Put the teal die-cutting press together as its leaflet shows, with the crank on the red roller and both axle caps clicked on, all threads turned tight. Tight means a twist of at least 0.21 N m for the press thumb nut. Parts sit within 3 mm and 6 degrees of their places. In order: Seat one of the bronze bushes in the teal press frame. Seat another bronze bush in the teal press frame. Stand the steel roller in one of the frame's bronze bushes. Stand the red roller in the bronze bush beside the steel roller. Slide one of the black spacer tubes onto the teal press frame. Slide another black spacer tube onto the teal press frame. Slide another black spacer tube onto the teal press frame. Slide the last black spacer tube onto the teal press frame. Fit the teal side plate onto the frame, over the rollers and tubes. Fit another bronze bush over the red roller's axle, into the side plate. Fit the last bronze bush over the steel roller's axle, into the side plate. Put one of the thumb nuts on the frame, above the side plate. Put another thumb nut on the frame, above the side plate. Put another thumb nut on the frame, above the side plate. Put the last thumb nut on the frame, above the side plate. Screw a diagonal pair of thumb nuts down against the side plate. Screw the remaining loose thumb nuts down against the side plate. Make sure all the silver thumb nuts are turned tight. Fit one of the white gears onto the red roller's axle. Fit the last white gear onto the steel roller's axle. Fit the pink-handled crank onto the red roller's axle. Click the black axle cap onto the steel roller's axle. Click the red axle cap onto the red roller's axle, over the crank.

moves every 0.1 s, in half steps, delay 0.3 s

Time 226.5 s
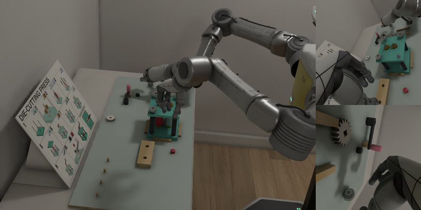C531 R507726685479550584403503474044t512511631i515596634m507547580r489543571e589665715 L523685546500600500558500418031t515473634i526426635m507426635r489457571e595643459

Rt500497499
hold
R502498502494500499500t501504501i500497501
R502498504486502497500t501508501i499493501
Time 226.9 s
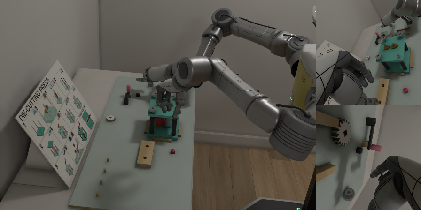C531 R507726685479550584403503474073t509490633i517612634m507547580r489543571e589665715 L523685546500600500558500418031t515473634i526426635m507426635r489457571e595643459

R501496508477502494500t502511501i500490501
R499494510469502491500i500490500
R499494512465500489500i500491500
R499494512463500492500t500497499i500490500
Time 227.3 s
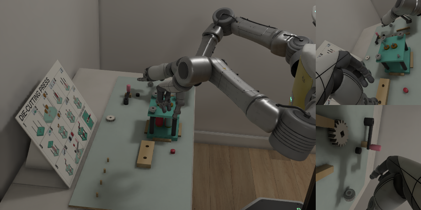C531 R507727685481558580403503475063t510496634i516605636m507547580r489543571e591664718 L523685546500600500557500418031t515473634i526426635m507426635r489457571e595643459

R499494512463502492500t498487497i500490500
R499494512463502492500i500489500e526484520
R499494512463502492500t499493499i500489500
R499494514463502492500t500502501i500497500
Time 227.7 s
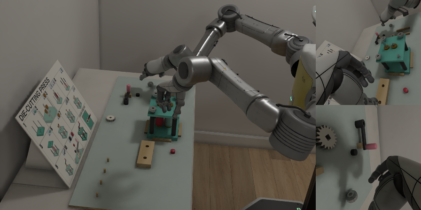C531 R507727687487578562403504475056t510497634i516592636m507547580r489543571e598662723 L524685546500600500558500418031t515473634i526426635m507426635r489457571e595643459

R499496514463502492500t501515502i501493499m500500499r500500499
R499496514461502492500t500503501i500498500m500500501r500500501
R499496512463502492500t501502499i500496500
R499496514463502492500t500501498m500500501r500500501
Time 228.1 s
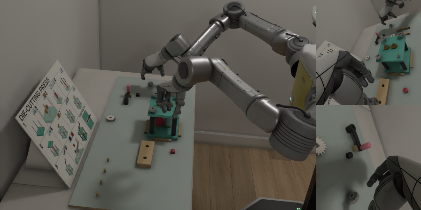C531 R506727689494592539403504475053t509495635i517583635m507547580r489543571e604659728 L524685546500600500558500418031t515473634i526426635m507426635r489457571e595643459

R499498512463500492500t501507499
R499498514463500492500t502509500
R499498514463502492500t502510500
R499500514463502490500t502511500
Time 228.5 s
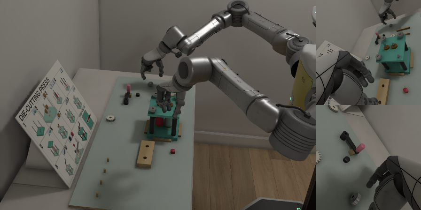C531 R506727690501599513403504475046t510501634i517579635m507547581r489543572e608658731 L524685546500600500558500418031t515473634i526426635m507426635r489457571e595643459

R499500512463502492500t502511500
R499500512463502492500t502510500
R501500514465502491500t500502500i500498500
R499500512463502492500t500512499i501484497m500500497r500500498
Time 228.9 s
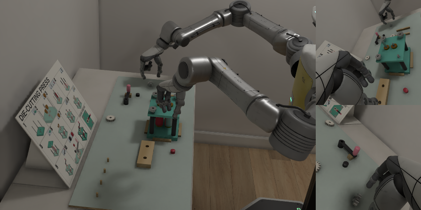C531 R505727692507599485403503475033t513514634i517579635m507547581r489543572e610659732 L523685546500600500558500418031t515473634i526426635m507426635r489457571e595643459

R499502510463502492500t500499500i499500500m500500499r500500499
R501504512463502490500t500502500e483536492
R501502512463502490500t500501500i500505501r500500501
R499502510463502492500t500502500i500503500m500500501
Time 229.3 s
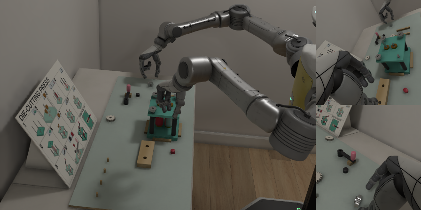C531 R505727694513590459403503476019t514523634i517570634m507547579r489543570e609665732 L524685546500600500558500418031t515473634i526426635m507426635r489457571e595643459

R501502510467502493500
R501502508475500494500
R502500504484500498500
R502500500
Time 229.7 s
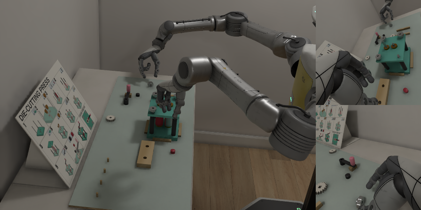C531 R505728695517576437403503476024t514522634i516578635m507547580r489543571e606673731 L523685546500600500558500418031t515473634i526426635m507426635r489457571e595643459

hold
hold
R502506496500500498500
R503514492
